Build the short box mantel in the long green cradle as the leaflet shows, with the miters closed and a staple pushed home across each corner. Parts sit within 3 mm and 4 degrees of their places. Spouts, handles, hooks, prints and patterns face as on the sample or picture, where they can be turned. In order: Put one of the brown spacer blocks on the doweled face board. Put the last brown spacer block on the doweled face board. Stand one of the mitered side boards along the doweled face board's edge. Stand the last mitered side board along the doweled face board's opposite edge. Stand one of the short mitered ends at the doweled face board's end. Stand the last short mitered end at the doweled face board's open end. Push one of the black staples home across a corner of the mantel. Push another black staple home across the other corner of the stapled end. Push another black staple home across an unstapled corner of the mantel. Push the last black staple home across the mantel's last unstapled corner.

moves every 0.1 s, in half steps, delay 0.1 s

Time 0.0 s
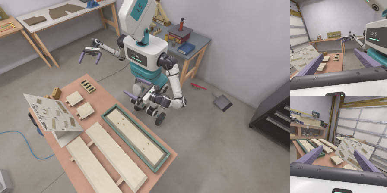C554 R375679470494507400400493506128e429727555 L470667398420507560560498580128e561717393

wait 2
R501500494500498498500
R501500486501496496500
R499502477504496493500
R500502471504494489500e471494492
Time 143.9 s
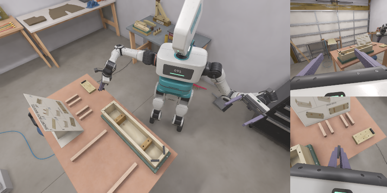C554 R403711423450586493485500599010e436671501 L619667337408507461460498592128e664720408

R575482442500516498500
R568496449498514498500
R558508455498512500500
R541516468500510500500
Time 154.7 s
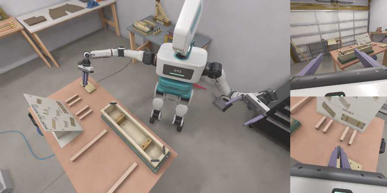C554 R357722446475581447409499541010e443680508 L619667337408507461460498592128e664720408

R563474411498480498500e495496495
R563474411500480498500e490492490
R563474413500480500500e488492487
R563472413498482500500e485490485
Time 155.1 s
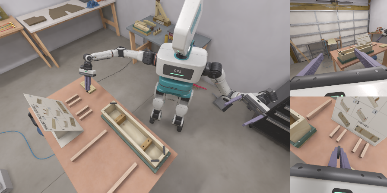C554 R371717427484581444404499527010e442680507 L619667337408507461460499592128e664720408

R563472413498484500500e481484482
R563474413500484500500e478480477
R563474413500484498500e477478473
R563474413498484498500e474478466
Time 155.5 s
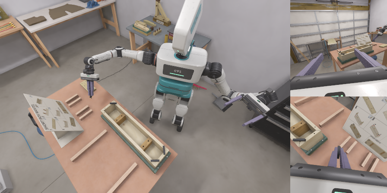C554 R385711408491581442401499515010e438677503 L619667337408507461460498592128e664720408

R563480415498484500500
R557494422498484500500
R551506431500486500500
R537516450500490500500
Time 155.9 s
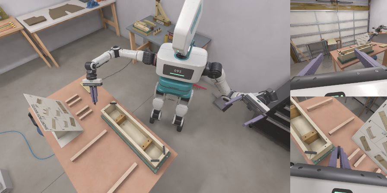C554 R399709388499581442400500502010e432669494 L619667337408507461460498592128e664720408

R523516470498494500500
R511510486
hold
hold
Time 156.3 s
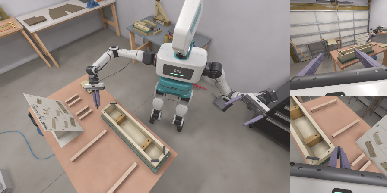C554 R403711383501581441400500499010e431668492 L619667337408507461460498592128e664720408

R498500502
R500500500
R507500497
R516502493
R525504487
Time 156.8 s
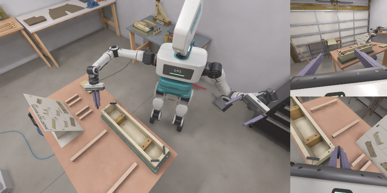C554 R403711383501581441400500499010e431668492 L619667337408507461460498592128e664720408

R535506481500498500500
R537506481
R532506482
R523506486
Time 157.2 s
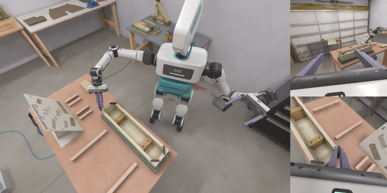C554 R410712380501581441400500498010e430667491 L619667337408507461460498592128e664720408

R516510493
R509512498
R504512499
R504514501502500498500
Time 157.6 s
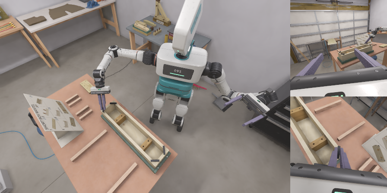C554 R414714378501581441400500498010e430666490 L619667337408507461460498592128e664720408

R507518504
R511528504505498497500
R513534505507496497500
R515540505509498498500
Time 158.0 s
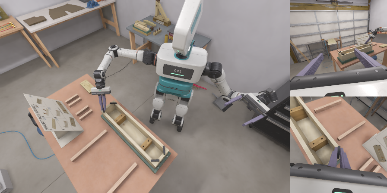C554 R414716378501581441400500498010e430666490 L619667337408507461461499592128e664720408

R519548508509498496500
R519552508509496494500
R521552508
R523556509512496492500
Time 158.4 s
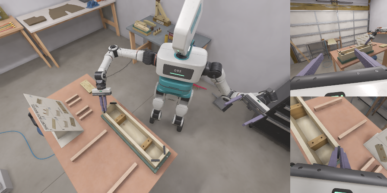C554 R415719378500581442400499498010e430665490 L619667338408507461461499592128e663720408

R523560509
hold
hold
R519552508512496490500
R515544507510498492500
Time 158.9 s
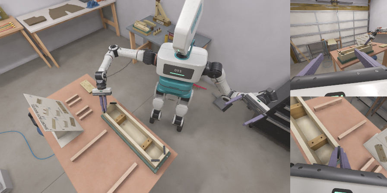C554 R415719378500581441400498498010e430665490 L619667338408507461461499592128e663720409

R507532506507498493500e500506498
R501520504505500497500
R498512502502500498500
R494504501500502498516
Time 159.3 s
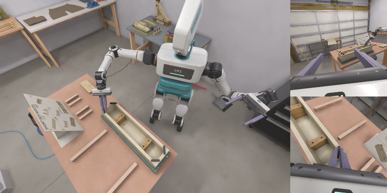C554 R415719378501581441400499498010e430667490 L619667337408507461460498592128e664721408

hold
hold
R498502500
R498498500
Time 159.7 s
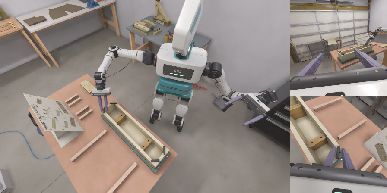C554 R414719378501581441400500499026e430667491 L619667337408507461460498592128e664720408

R500488502
R501474504
R501456515
R501440523500498500500
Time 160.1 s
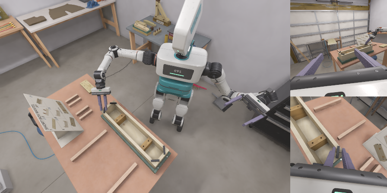C554 R414716378501581441400500499026e430667491 L619667337408507461460499592128e664720408

R502430531
R501426537
R501428537e505514507
R499434535500500500540
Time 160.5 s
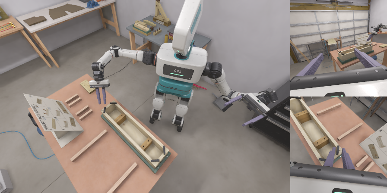C554 R414699386501581441400500498026e432670494 L619667337408507461460498592128e664720408

R499450524500500500540
R499470516500500500540
R498486508502500500540
R500496502502500500535
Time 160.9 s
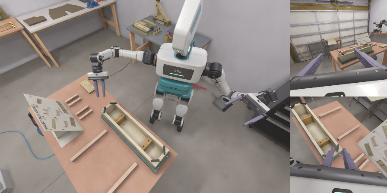C554 R414690391501581441400500498045e432670495 L619667337408507461460498592128e664721408

R500500498500500500500
hold
hold
hold
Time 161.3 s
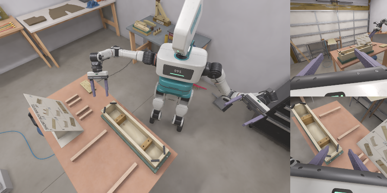C554 R414689391501581441400500498080e432670494 L619667337408507461460499592128e664721408

hold
hold
hold
hold
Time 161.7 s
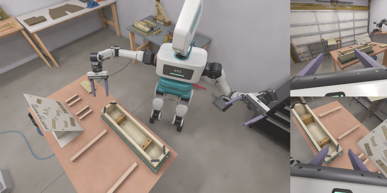C554 R414690391501581441400500498080e432670494 L619667337408507461460498592128e664721408

hold
hold
hold
hold
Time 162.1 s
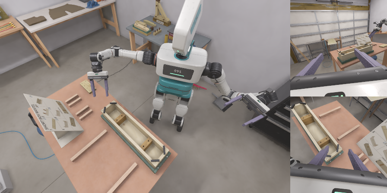C554 R414690391501581441400500498080e432670494 L619667337408507461460498592128e664721408

done
